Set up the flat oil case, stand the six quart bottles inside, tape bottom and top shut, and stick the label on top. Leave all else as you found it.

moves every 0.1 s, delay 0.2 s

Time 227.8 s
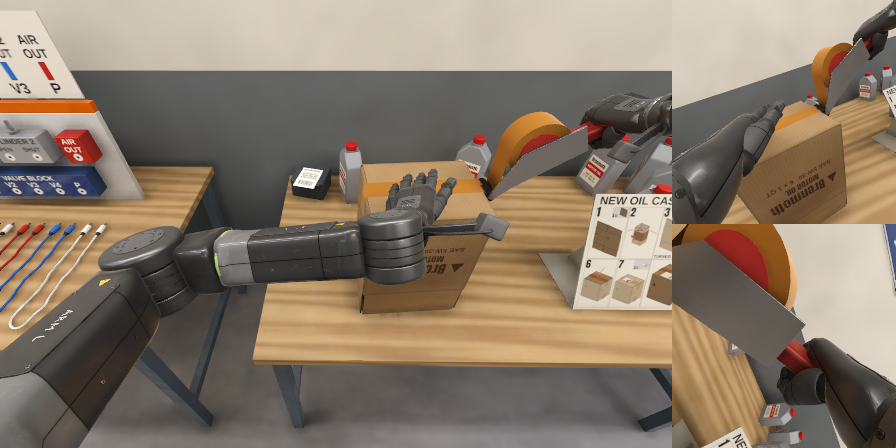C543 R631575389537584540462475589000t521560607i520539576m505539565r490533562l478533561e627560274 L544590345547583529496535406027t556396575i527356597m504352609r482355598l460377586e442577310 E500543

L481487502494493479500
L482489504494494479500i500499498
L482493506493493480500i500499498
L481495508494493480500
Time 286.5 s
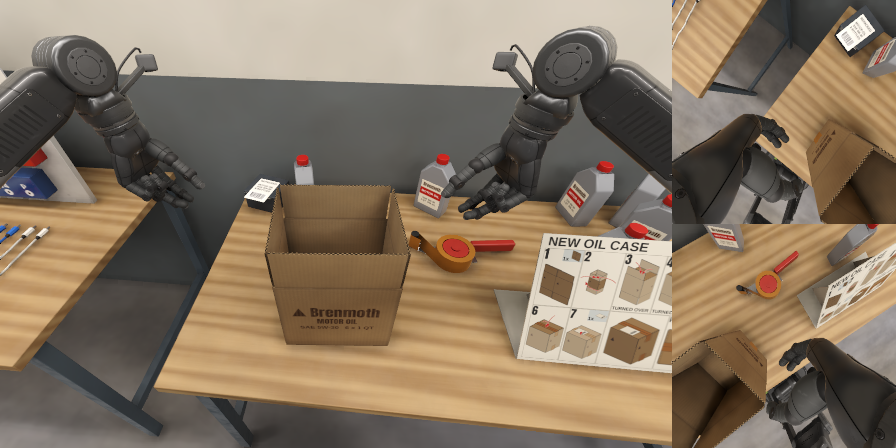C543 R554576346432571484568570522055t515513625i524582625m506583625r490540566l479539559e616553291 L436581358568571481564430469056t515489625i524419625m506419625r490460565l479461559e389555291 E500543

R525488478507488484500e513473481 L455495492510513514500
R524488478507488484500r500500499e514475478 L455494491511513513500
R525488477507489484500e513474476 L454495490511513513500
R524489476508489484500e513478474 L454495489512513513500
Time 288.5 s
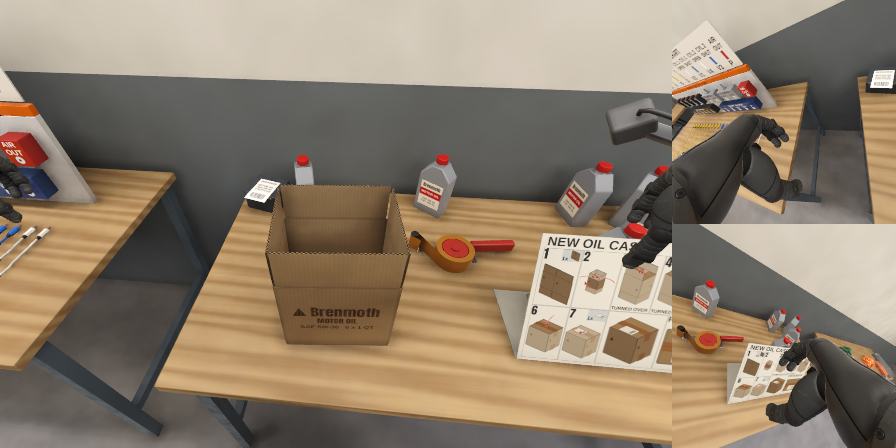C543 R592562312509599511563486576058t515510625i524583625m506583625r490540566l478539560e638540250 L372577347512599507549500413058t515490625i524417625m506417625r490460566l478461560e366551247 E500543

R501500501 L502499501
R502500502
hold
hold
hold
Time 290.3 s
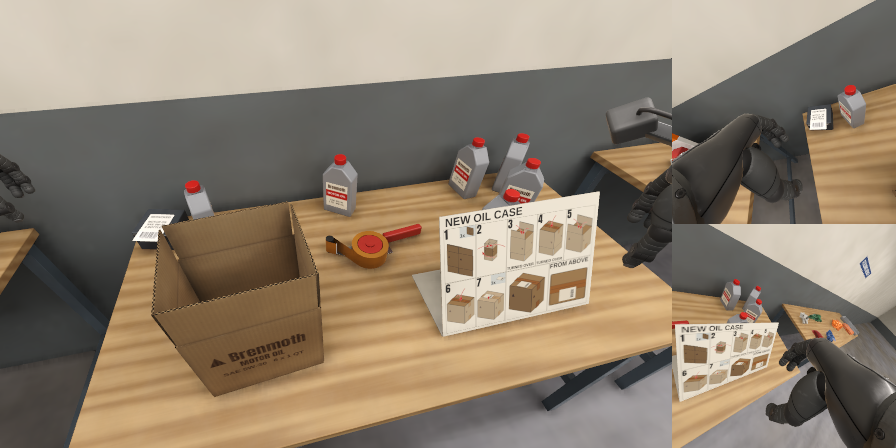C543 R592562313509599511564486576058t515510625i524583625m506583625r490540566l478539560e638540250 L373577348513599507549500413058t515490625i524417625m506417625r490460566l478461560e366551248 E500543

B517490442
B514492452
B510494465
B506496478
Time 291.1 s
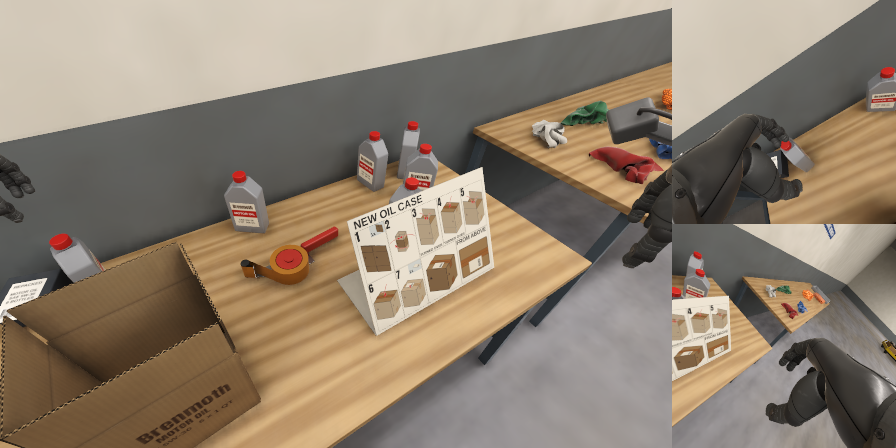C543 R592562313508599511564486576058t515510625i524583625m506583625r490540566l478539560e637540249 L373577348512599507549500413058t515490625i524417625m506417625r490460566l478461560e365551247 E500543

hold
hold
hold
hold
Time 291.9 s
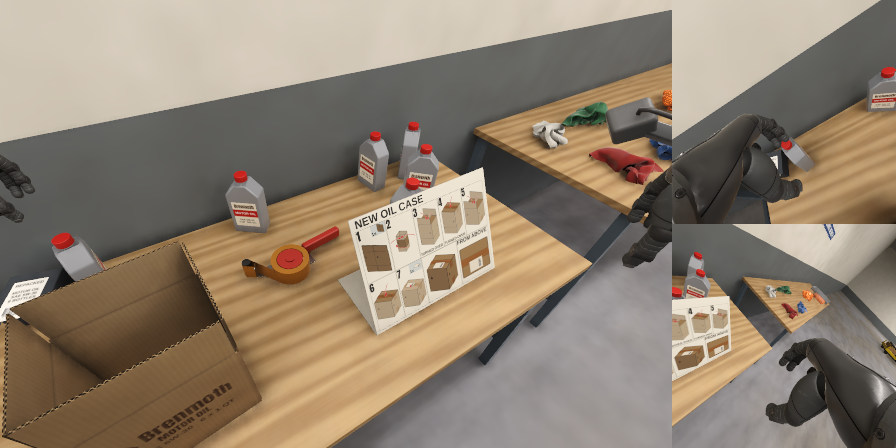C543 R592562313509599511564486576058t515510625i524583625m506583625r490540566l478539560e638540250 L373577348512599507549500413058t515490625i524417625m506417625r490460566l478461560e366551248 E500543

L481524518
L477529521
L475532522
L475532523
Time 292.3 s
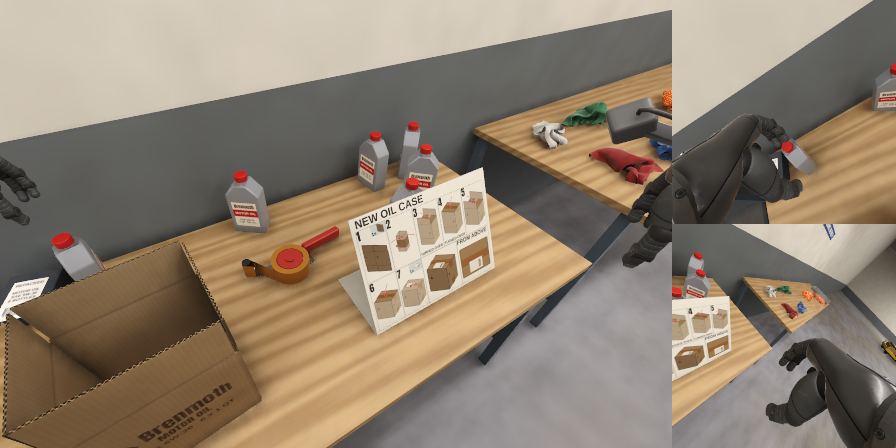C543 R592562313509599511564486576058t515510625i524583625m506583625r490540566l478539560e638540250 L367584353513599507549500413058t515490625i524417625m506417625r490460566l478461560e366552250 E500543

L474532523
L474532524
L475532523
L476532523
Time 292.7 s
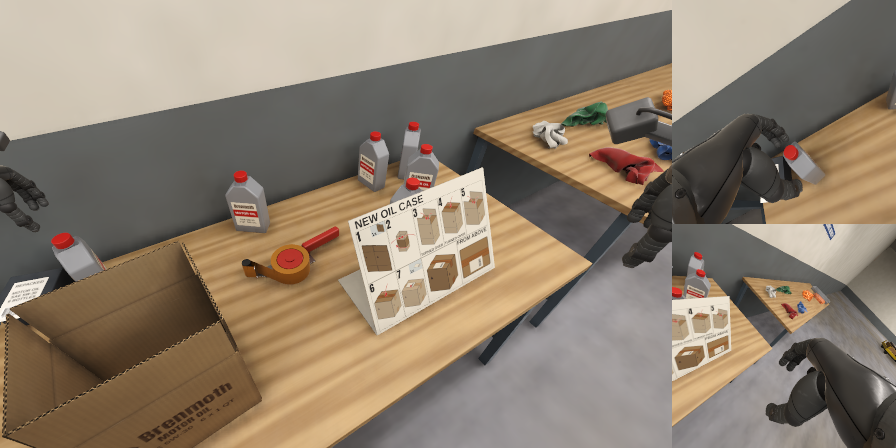C543 R592562313509599511564486576058t515510625i524583625m506583625r490540566l478539560e638540250 L357597362513599507549500413058t515490625i524417625m506417625r490460566l478461560e368555258 E500543

L478531521
L482530517
L488528511
L494521505
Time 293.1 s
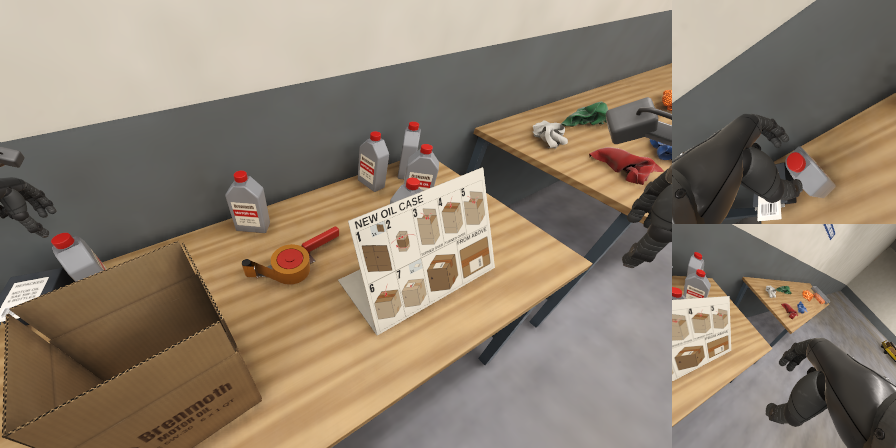C543 R592562313509599511564486576058t515510625i524583625m506583625r490540566l478539560e638540250 L348609370513599507549499413058t515490625i524417625m506417625r490460566l478461560e373560268 E500543

L498513501
L500506500
hold
hold
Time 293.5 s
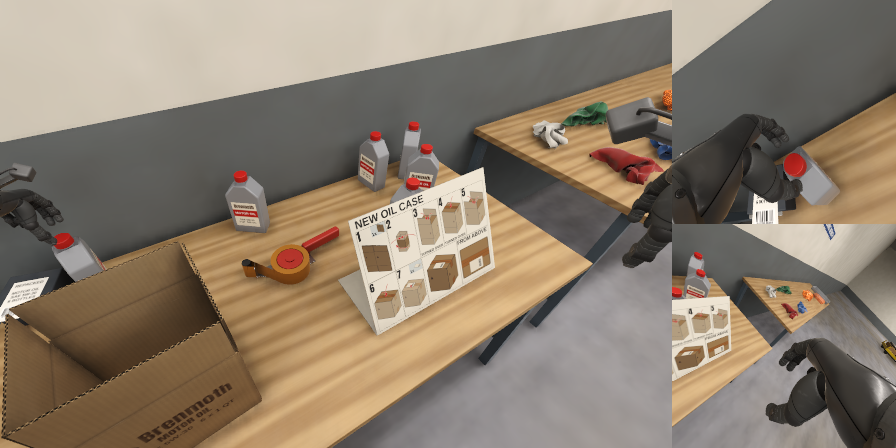C543 R592562313509599511564486576058t515510625i524583625m506583625r490540566l478539560e638540250 L346618372513599507549500413058t515490625i524417625m506417625r490460566l478461560e376564273 E500543

hold
L501506499t500494500i500505500m500505500
L501513499t500489500i500511500m500511500
L501520499t500488500i500512500m500512500
L501520500t500489500i500512500m500512500
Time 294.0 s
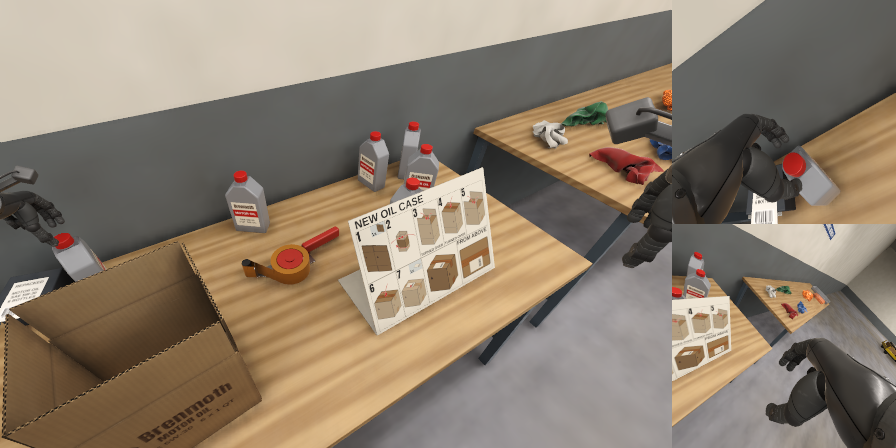C543 R592562313509599511564486576058t515510625i524583625m506583625r490540566l478539560e638540250 L345619372512599507549500413053t515487625i524420626m506420625r490460566l478461560e377565274 E500543

L501515500t500490500i500513500m500512500
Lt500490500i500506500m500504500
L501503499t500492498i499503499m500504498r500500499l500500499
L501503499499500501500t502474491i498511496m500511495r500500497l501500498
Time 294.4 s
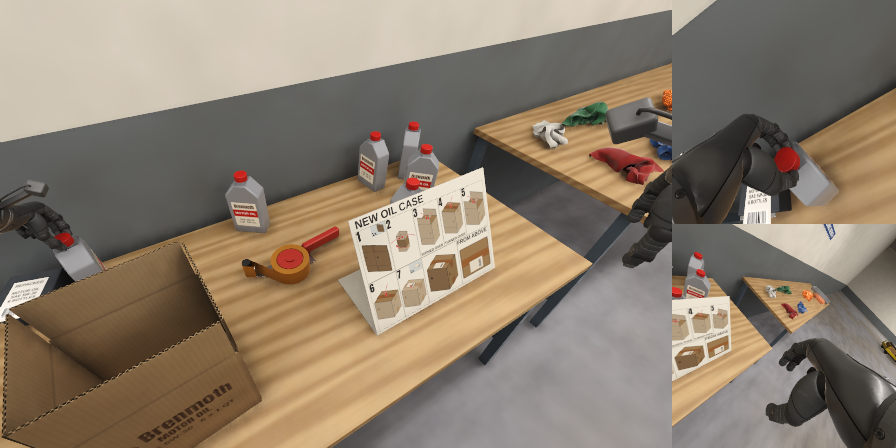C543 R592562313509599511564486576058t515510625i524583625m506583625r490540566l478539560e638540250 L345626372512599507549500413030t515477625i524433626m506432626r490460566l478461560e378568274 E500543

Lt504460482i497520492m500520491l501500497
Lt505457479i497522491m499522490r500500497
L500501499t505456479i497524491m499524490r500500497l501500497
Lr500500497
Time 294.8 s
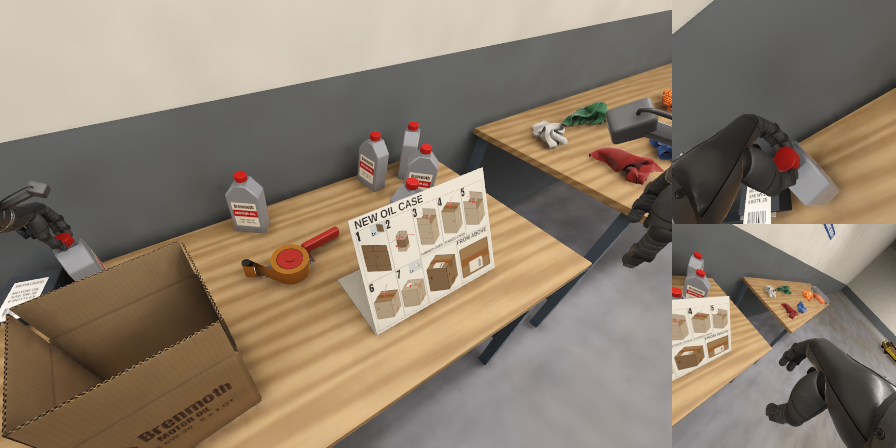C543 R592562313509599511564486576058t515510625i524583625m506583625r490540566l478539560e638540250 L345626372512599507549500413028t516475624i524433625m506432625r490460564l479461557e378568275 E500543

Lr500500497l501499498
Lr500500497l500500498
hold
Lr500499498l500500498
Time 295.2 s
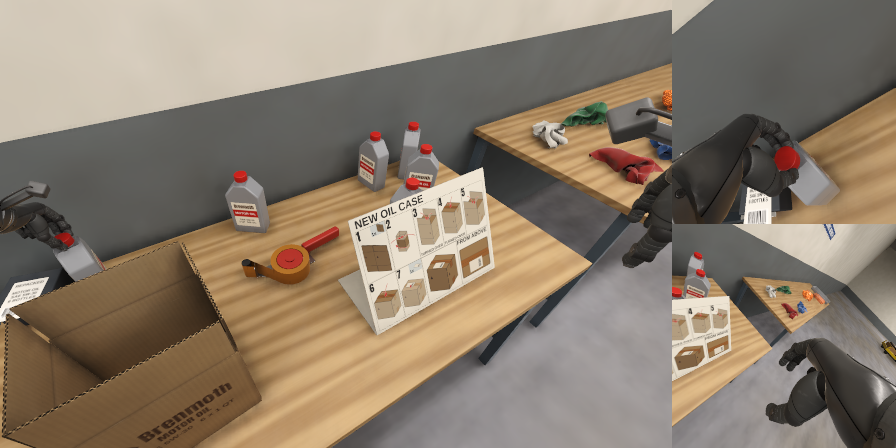C543 R592562313509599511564486576058t515510625i524583625m506583625r490540566l478539560e638540250 L345626372512599507549500413027t516475624i527434625m507432625r490460560l479461555e378568275 E500543

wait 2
Lr499499498l500499499
L501500500e499496501
L501496500
L501491500r500498499l500499499
L501484500
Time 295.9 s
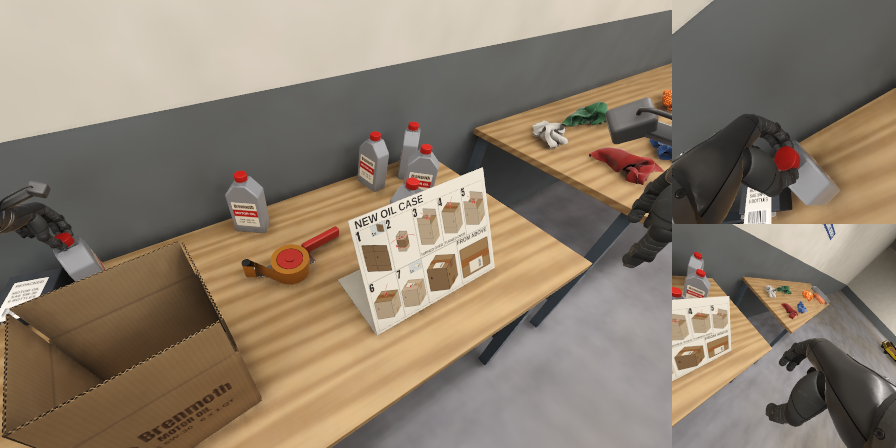C543 R592562313509599511564486576058t515510625i524583625m506583625r490540566l478539560e638540250 L345626372511599507549500413027t516475624i527434625m507432625r490459557l479460552e378567275 E500543

L500479500
L501480499
L502485498
hold
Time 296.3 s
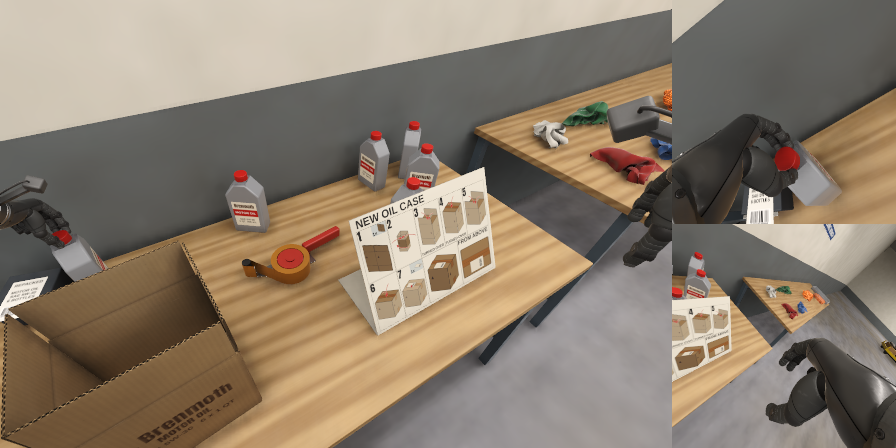C543 R593562313509599511564486576058t515510625i524583625m506583625r490540566l478539560e638540249 L346623372512599506549500413027t515475624i527435625m507432626r490457556l478459551e378565273 E500543

hold
Lt507456478i494523491m498524488l500499500
hold
hold
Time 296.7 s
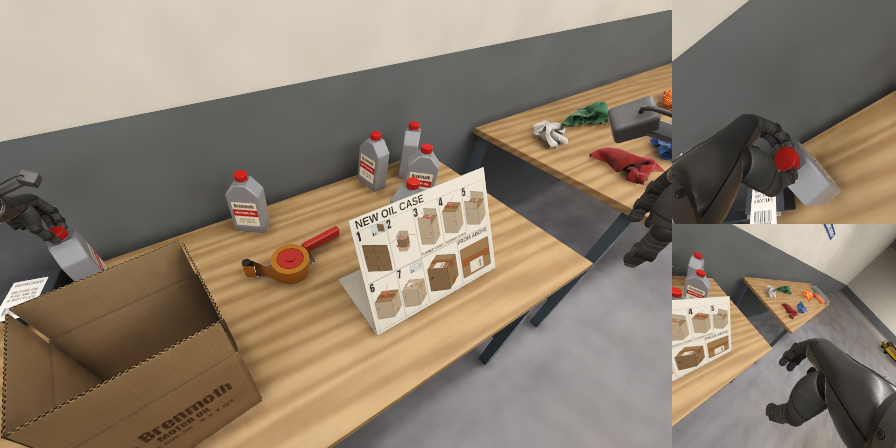C543 R593562313509599511564486576058t515510625i524583625m506583625r490540566l478539560e638540250 L346620372511599506549500413027t515475624i527435625m507432626r490457556l478459551e377564273 E500543

L502493498
hold
hold
hold
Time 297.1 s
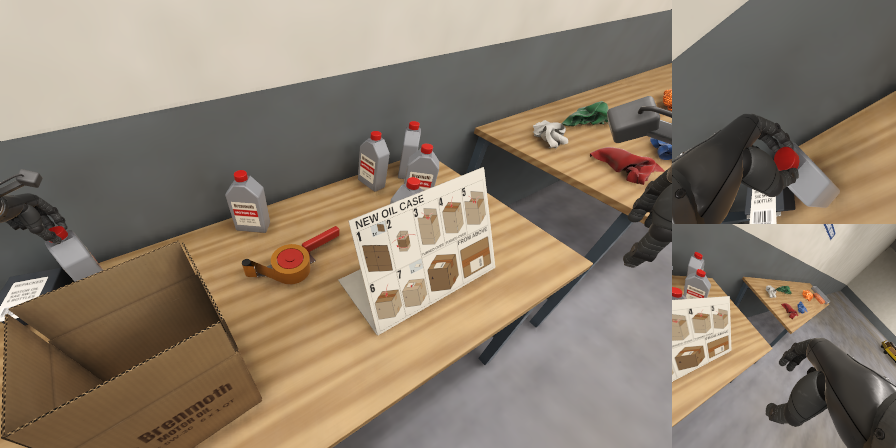C543 R593562313509599511564486576058t515510625i524583625m506583625r490540566l478539560e638540250 L346620372512599506549500413026t517474624i526435625m503433625r490457556l478458551e377564273 E500543

Lt504457479m503524488
hold
L501493498
L501489497i493524491m497524489
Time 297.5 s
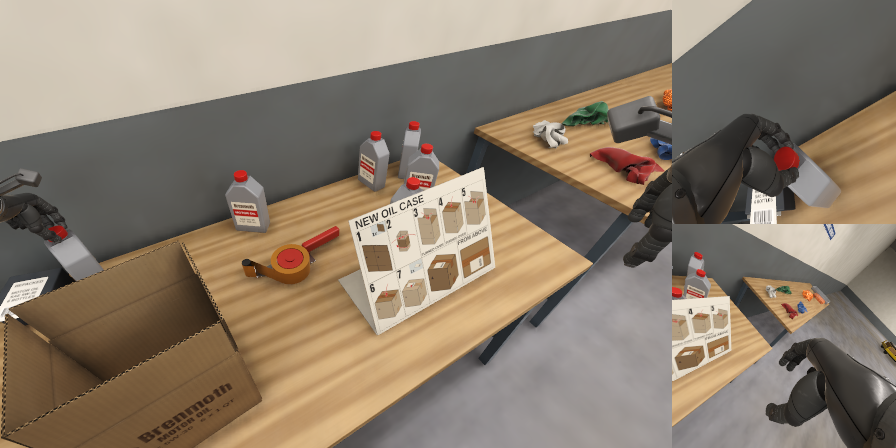C543 R593562313509599511564486576058t515510625i524583625m506583625r490540566l478539560e638540250 L346620372512599507549500413026t517474624i527435625m504432625r490457556l478458551e377564273 E500543

L499482493500499500500
L497475488500498500500
L494467480500497500500t506457479m502525488
L491460473500496500500
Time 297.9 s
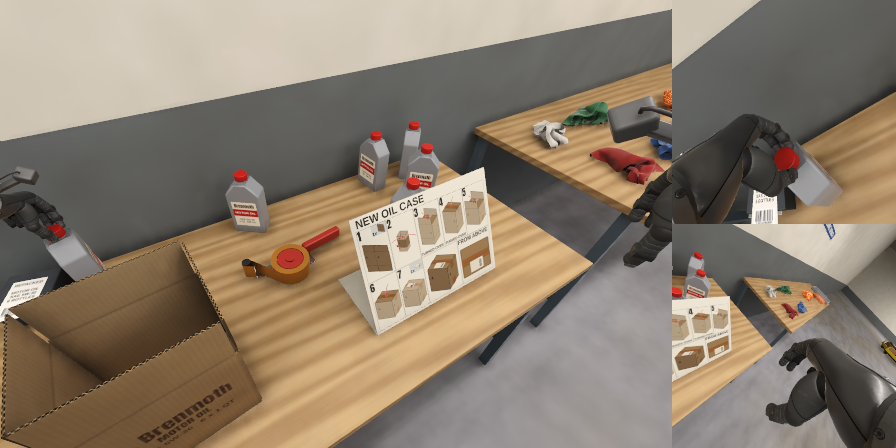C543 R593562313509599511564486576058t515510625i524583625m506583625r490540566l478539560e638540249 L346618371512599507549500413026t516474624i526434625m503432626r490457556l478458551e376563272 E500543

L489455467500494500500
L487454462500493500500i494524490m498524488
L487454459500493500500t506458480m497523489
L486454457500493500500i495523491
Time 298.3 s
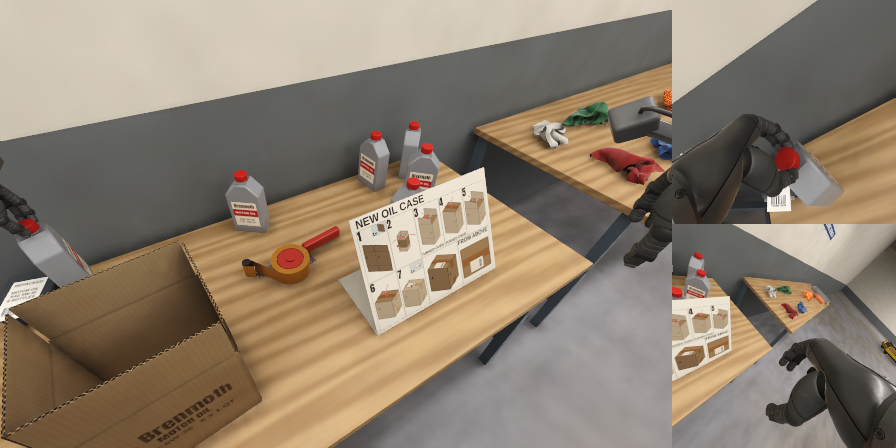C543 R593562313509599511564486576058t515510625i524583625m506583625r490540566l478539560e638540249 L342605362511599507554500416027t516475624i526435626m509432626r490457556l478458551e371558262 E500543

L487453457500493500500
L488455457500493500500t506456479i498523491
L488454457500493500500
L488455457500493500500
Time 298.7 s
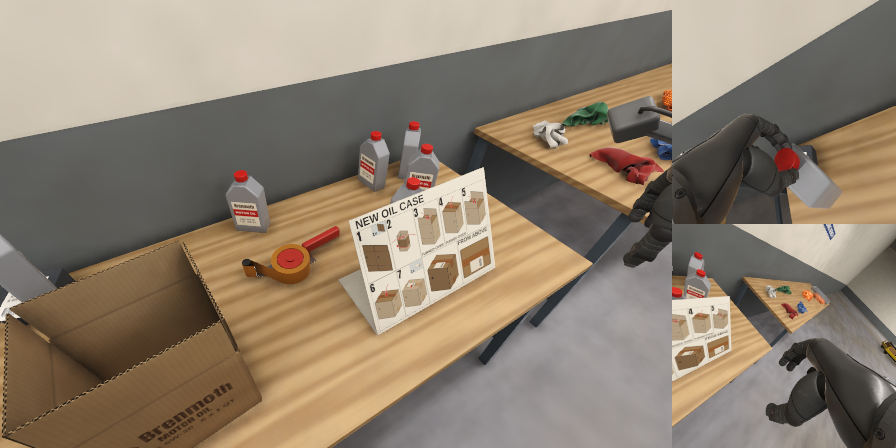C543 R593562313509599511564486576058t515510625i524583625m506583625r490540566l478539560e638540250 L336590347510599509562501421027t517475624i523434626m509432626r490457556l478458551e366552248 E500543

L488454457500492500500
L489455457500492500500
L490455456500493500500
L490455456499493500500
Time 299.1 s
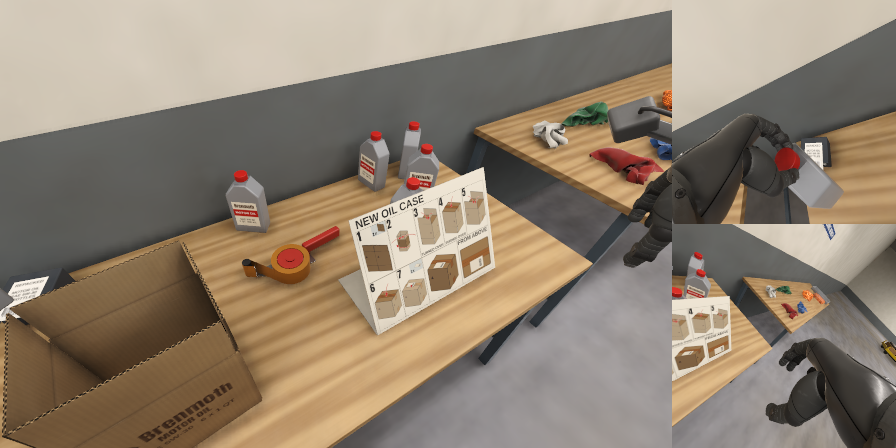C543 R593562313509599511564486576058t515510625i524583625m506583625r490540566l478539560e638540250 L331574331509599510569502428027t517475624i525435626m509432626r490457556l478458551e365548236 E500543

L491454456499493500500
L491455456499493500500
L492456457500493500500
L492457458500493500500
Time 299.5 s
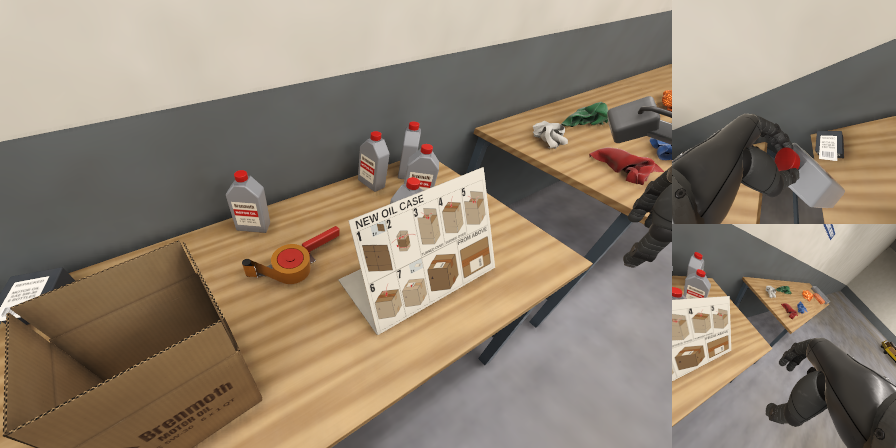C543 R593562313509599511564486576058t515510625i524583625m506583625r490540566l478539560e638540250 L327558315507599511576502435027t517475624i525435626m509432626r490457556l478458551e365546228 E500543

L494459461500493500500m496523489
L496465467499494500500
L498473475499496500500
L499481485499497500500m499524488
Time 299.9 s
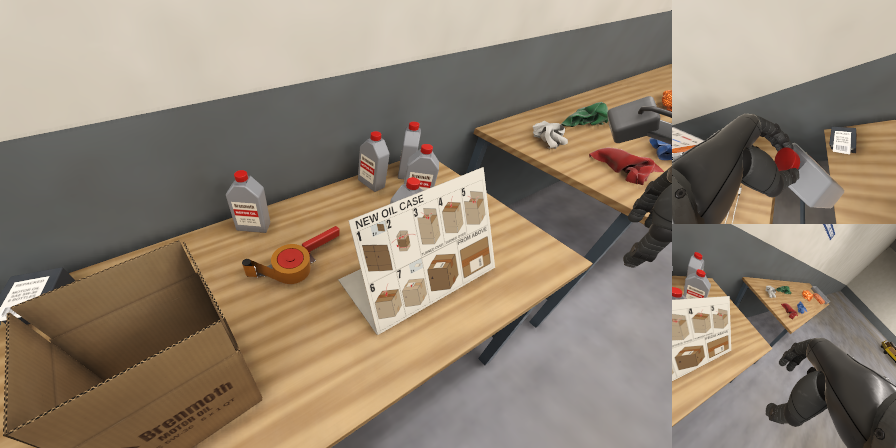C543 R593562313509599511564486576058t515510625i524583625m506583625r490540566l478539560e638541250 L323543298506599512582502443027t517475624i525435626m508432626r490457556l478458551e366546225 E500543

L500488492
hold
hold
Lt502456478
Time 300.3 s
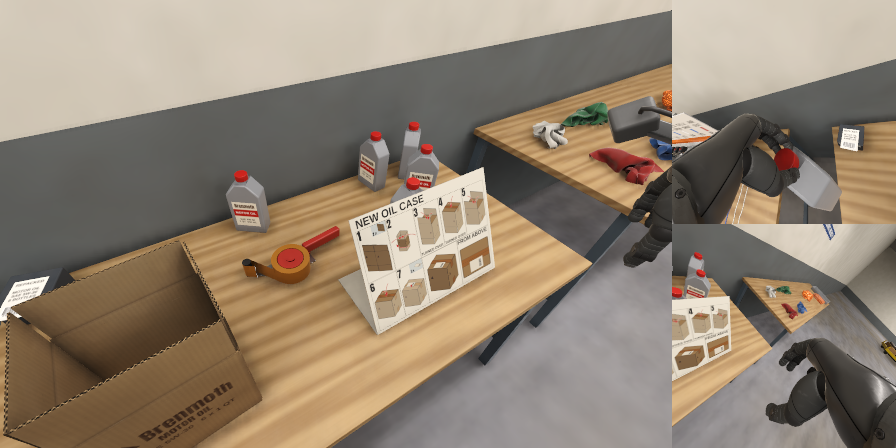C543 R593562313509599511564486576058t515510625i524583625m506583625r490540566l478539560e638541250 L322535291506599512585502447026t518475624i524436625m503433625r490457556l478458551e366546227 E500543

hold
hold
Lt501456479
L502497501
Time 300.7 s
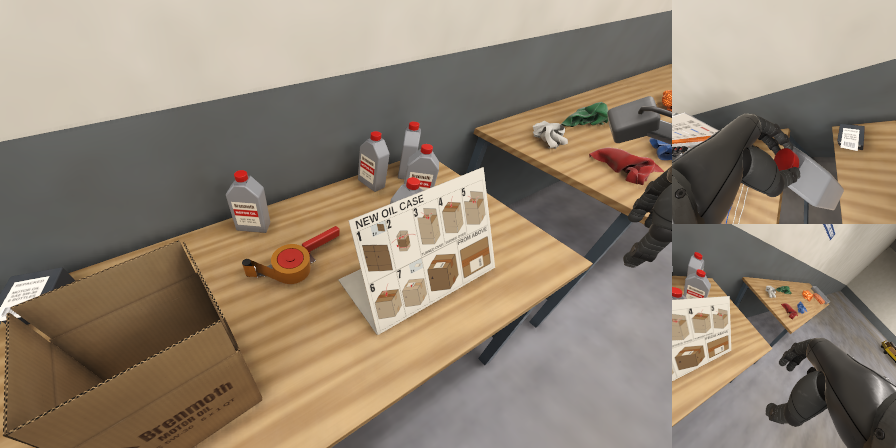C543 R593562313509599511564486576058t515510625i524583625m506583625r490540566l478539560e638540250 L322535291506599512585502447025t519475624i524436625m503434625r490457556l478458551e366546227 E500543

L502497502
hold
hold
L502497501t500456479
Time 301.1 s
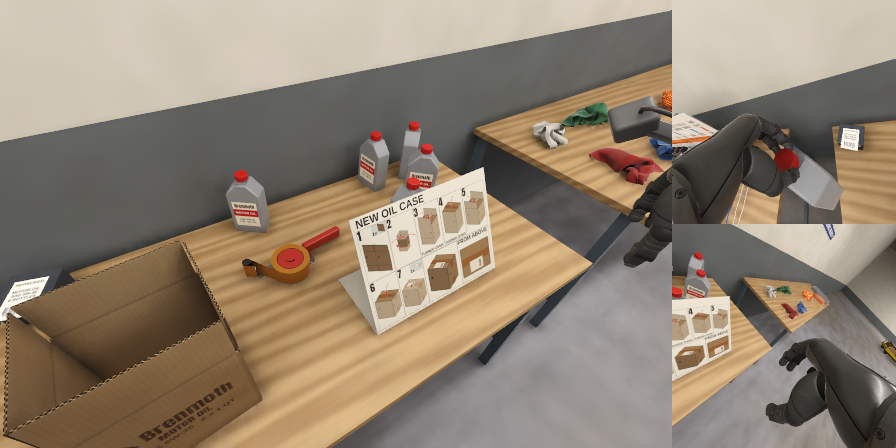C543 R593562313509599511564486576058t515510625i524583625m506583625r490540566l478539560e638540250 L322535291506599512585502447025t518475624i524436625m503434625r490457556l478458551e366546227 E500543

hold
Lm502524487
B501497501
Li496519492m505526486 B504491503
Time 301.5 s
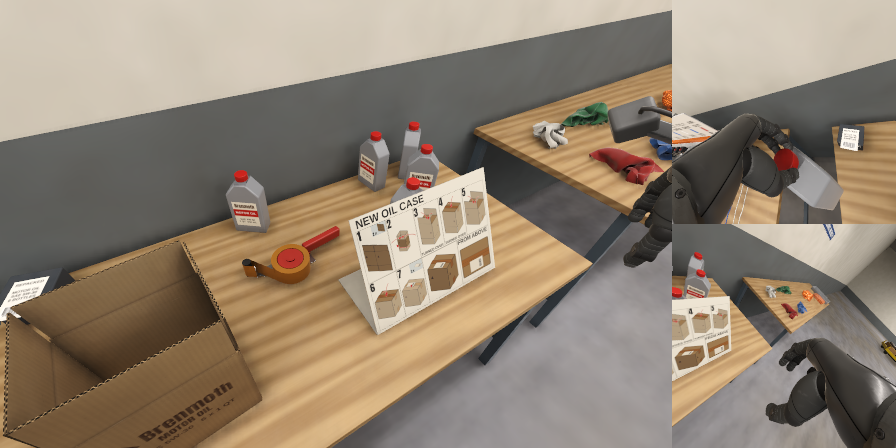C543 R593562313509599511564486576058t515510625i524583625m506583625r490540566l478539560e638540250 L322535291506599512585502447025t516475624i524436625m503433625r490457556l478458551e366546227 E500543

Lm507527485 B507482506
B511474509
B514466511
Li498516494m500526487 B517459513
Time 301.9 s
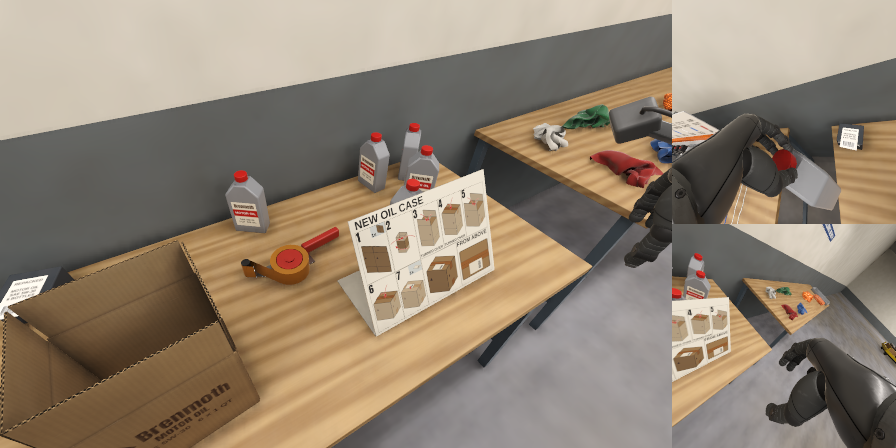C543 R593561313509599511563485576058t515510625i524583625m506583625r490540566l478539560e640541250 L322536291506599512585501447024t514474624i523438625m500433625r490457556l478458551e367546228 E500543

B520453515
B523447518
B525443519
Lt507458481i498514494m498526488 B526438521
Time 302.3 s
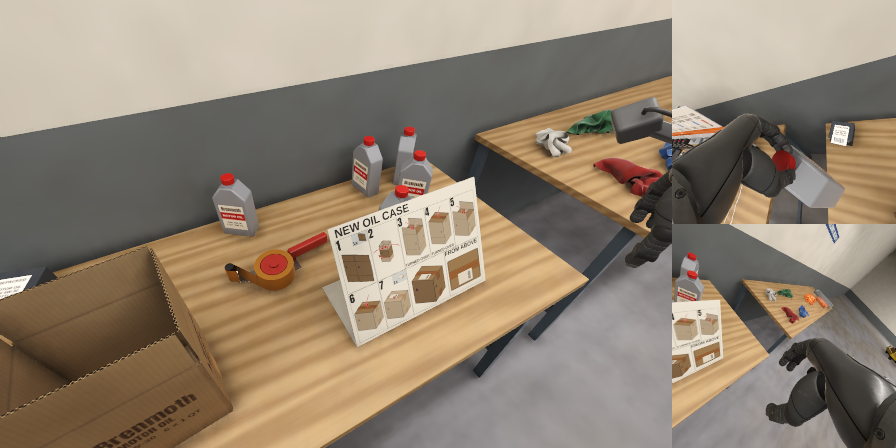C543 R594562313509599511564486576058t515510625i524583625m506583625r490540566l478539560e639541250 L323535292506599512585502447023t512474624i523440624m507431625r490457556l478458551e366546228 E500543

B527436522
Lt508459481m500527486 B528434522
Lt505462482i499508497m505530483 B529433522
Lt504466482i498512495m502525489 B529433522
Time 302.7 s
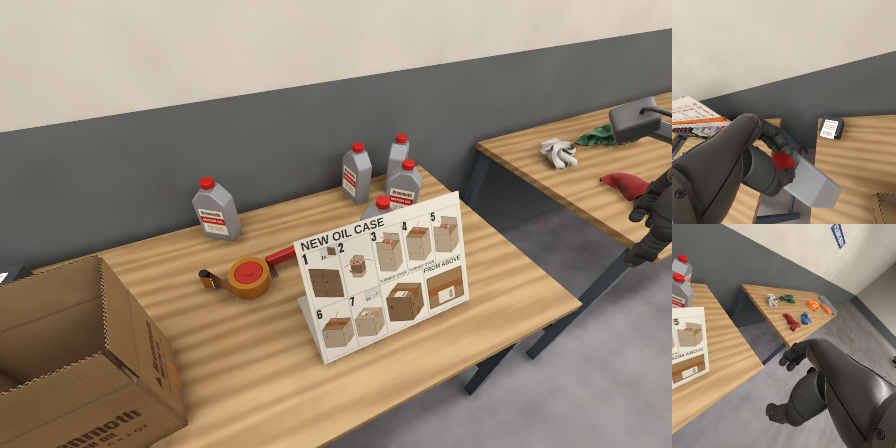C543 R593562313509599511564486576058t515510625i524583625m506583625r490540566l478539560e639541250 L322535291506599512585501447019t513471624i522444623m499430626r490457556l478458551e366546227 E500543

L501503502t503482491i498512496m498507500 B528435522
L498504501500500500500t498514506i502493503m499490507r500502505l501502504 B528436522
L499499501t499506504i502496502m499494505r500503510l501503508 B490525492
Lt501492498i500504499m499501500r500502506l501502506
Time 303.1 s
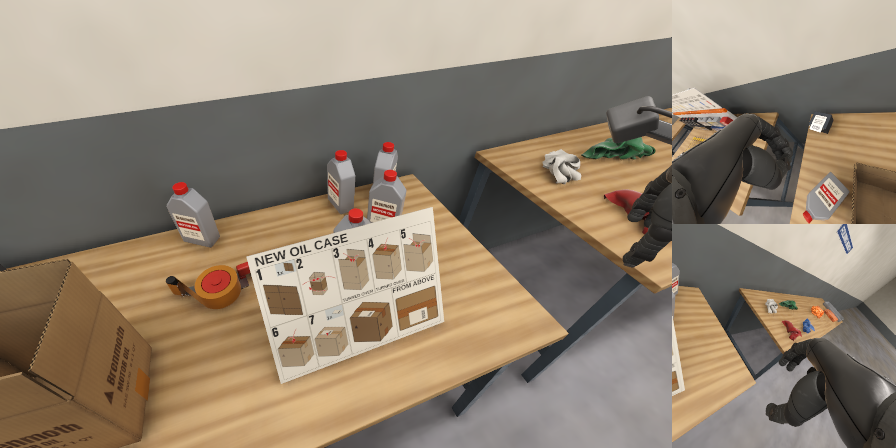C543 R592562313508599511564486576058t515510625i524583625m506583625r490540566l478539560e637540251 L321535291505599512585502447000t517453619i521446623m507449619r490457556l478458551e364546228 E500543

Lt503476488i498513494m499512494r500499500l501500500
Lt503476488i498513495m499511494r500500497
Lt503481489r500500497
Lt503483490r500500497l500500498
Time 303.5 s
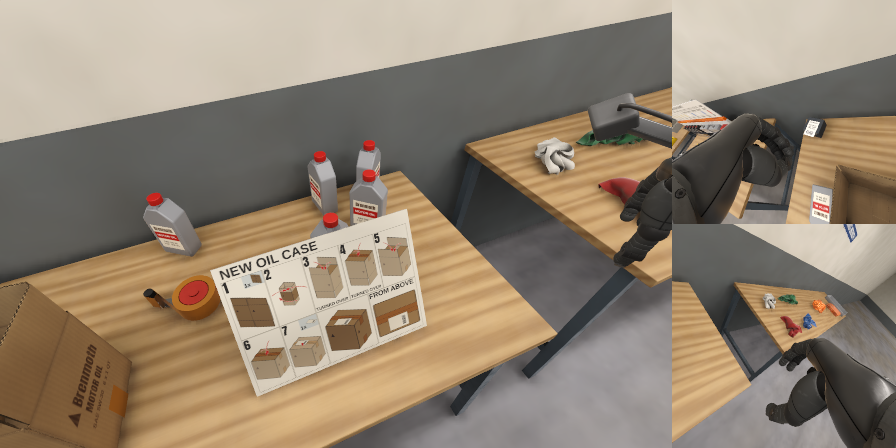C544 R584564311506599510564488576058t515510625i524583625m506583625r490540566l478539560e621537252 L313531289502599511584504446000t516453620i522445623m506447622r490459563l479460557e350546222 E500543

Li498511495l500500498
Lt502485491i498511495m500506497r500499497l500499498
Lt502486491i498510495l500499498
Li499510496
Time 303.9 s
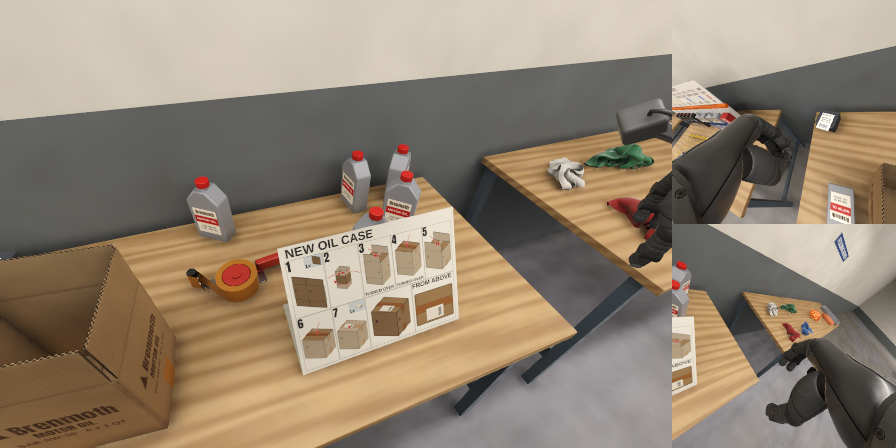C542 R598560314511599512563484576058t515510625i524583625m506583625r490540566l478539560e648543251 L327536292507599514585502447000t516450619i523445624m505449621r490459559l479460554e374546233 E500543

R477490495501500497500 L471512492501499498500t502486491m499505498r499499499l500499499 B498505500
Lt501487491i499509496r499499499l500499499
hold
L510493495t501490493r500499499
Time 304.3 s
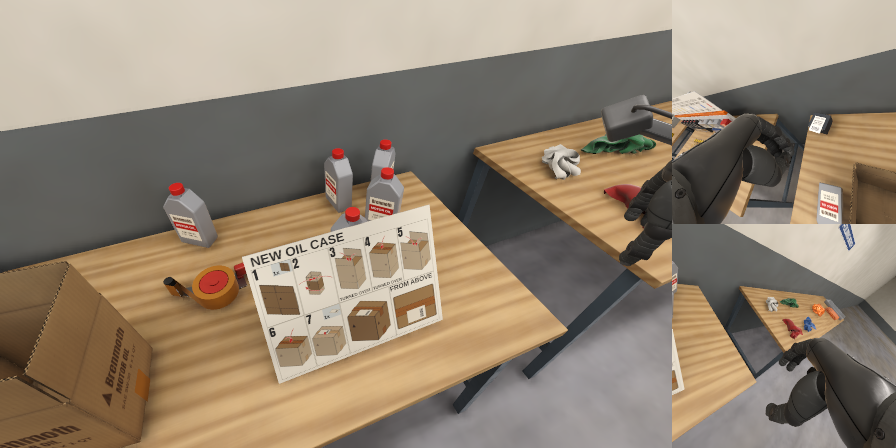C543 R591563312508599510564487576058t515510625i524583625m506583625r490540566l478539560e634540248 L320534291504599511585502447000t516450618i524445624m505450621r490458557l478459552e362545224 E500543

Li498507497m501503498
Lt498521507i502491504m501487505r500502510l501503509
Lt498521506i502490504
L494502498500500499500t497520506
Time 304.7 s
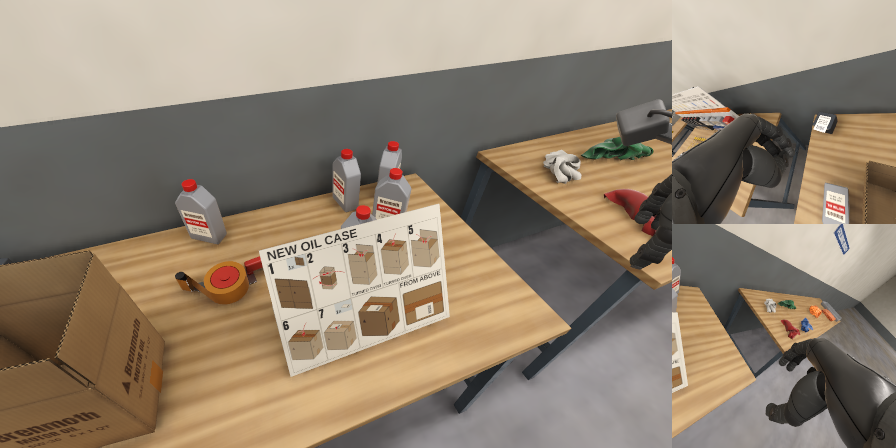C543 R595562313509599512564485575058t515510625i524583625m506583625r490540566l478539560e639542250 L323534291504599514585504447000t516448616i525446623m504451620r490457556l478458551e366546228 E500543

Lt499508502i499498500m501497501r500500502
hold
L505499502500501500500t500506501i498495499m501494500
L513501506500503501500t500511501i499489500m500488500
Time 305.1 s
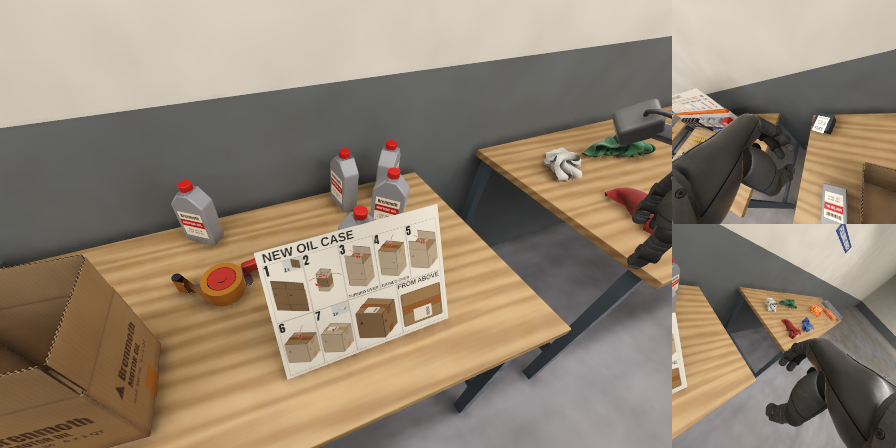C543 R594562313509599511564486575058t515510625i524583625m506583625r490540566l478539560e639541249 L322534290505599513585503447016t514469622i526437627m505439625r490460566l479461560e365546226 E500543

L524505510499507502500t501515501i499484500m500484500
L535510512499512502500t501517501i500483500m500483500
L545514513499516502500t501513500i500487499m500487500
L552516514500518502500t500508500
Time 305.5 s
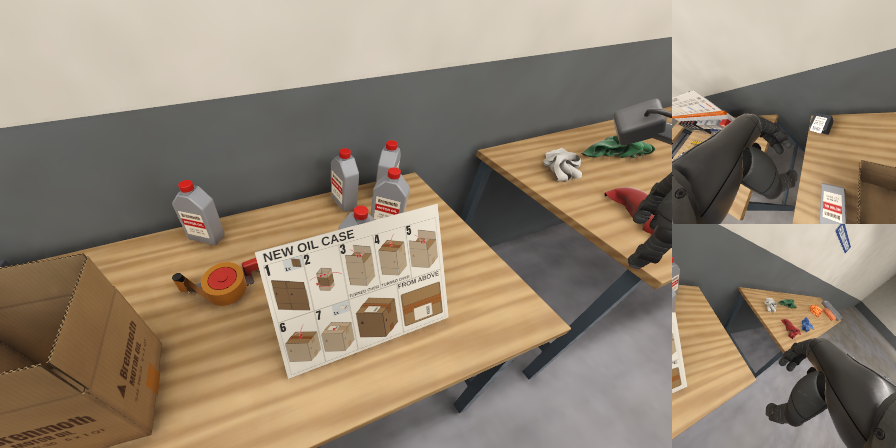C543 R594562313509599511564486575058t515510625i524583625m506583625r490540566l478539560e638541249 L326535292504599513583504444037t514479624i524427626m506428625r490460566l479461560e365545224 E500543

L555517516500519503500t500503500i499498499
L557517517500520503500i499500500
L557517518500520502500
L557516517500520502500
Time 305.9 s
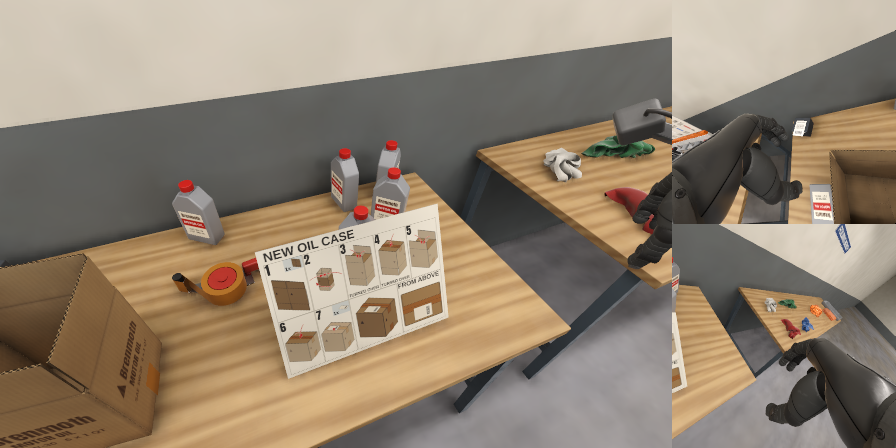C543 R594562313509599511564486575058t515510625i524583625m506583625r490540566l478539560e638541249 L344541297503599511568506427062t515492624i524414625m506415625r490460566l479461560e367546216 E500543

L557516517501520502500e500505499
L558516516501520503500
L558517516501520503500
L559517515501520502500
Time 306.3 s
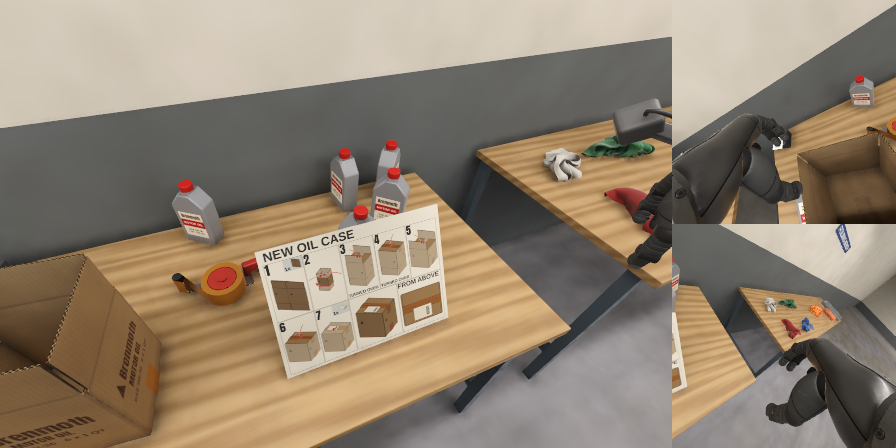C543 R594562313509599511564486575058t515510625i524583625m506583625r490540566l478539560e638541249 L365548303502599511547508412063t515492624i524415625m506415625r490460566l479461560e367547213 E500543

L559517515501520502500
L557516514501520502500
L555515514502520502500
L553515512502519502500
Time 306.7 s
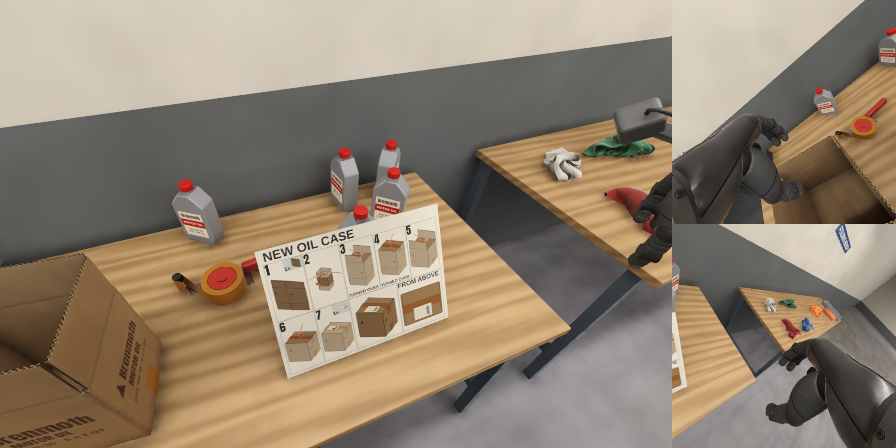C543 R594562313509599511564486575058t515510625i524583625m506583625r490540566l478539560e638541249 L387554308501599512522511403063t515492624i524415625m506415625r490460566l479461560e367547215 E500543

L546513510502516501500
L534509507501511501500
L521505505501507500500
L510502503
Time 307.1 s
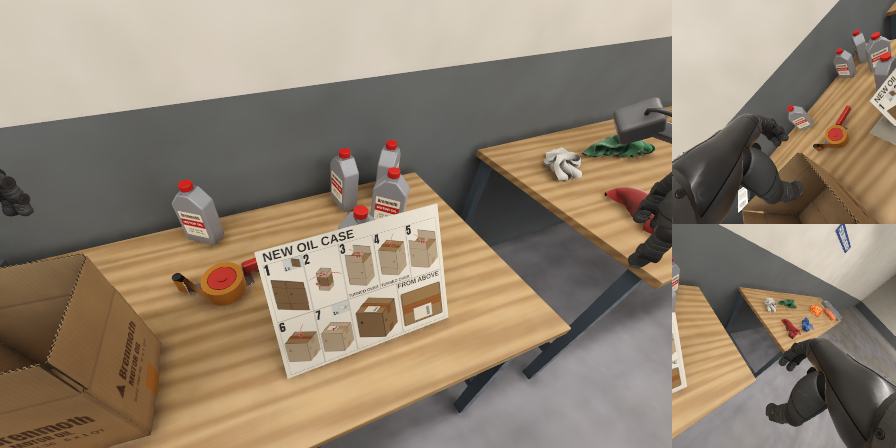C543 R594562313509599511564486575058t515510625i524583625m506583625r490540566l478539560e638541249 L407560312501599513497513401063t515492624i524415625m506415625r490460566l479461560e365547222 E500543

hold
hold
hold
hold
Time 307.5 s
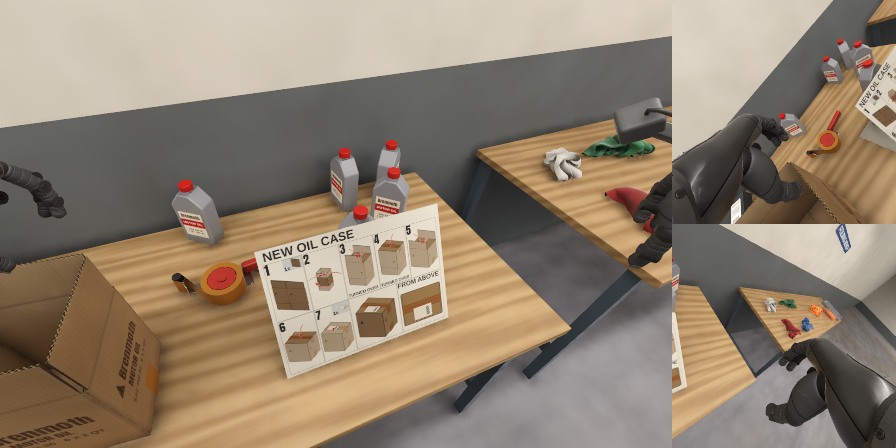C543 R594562313509599511564486575058t515510625i524583625m506583625r490540566l478539560e638541249 L412561313502599514491514401063t515492624i524415625m506415625r490460566l479461560e365547225 E500543

hold
R500500502 L499500501
L498500501
hold
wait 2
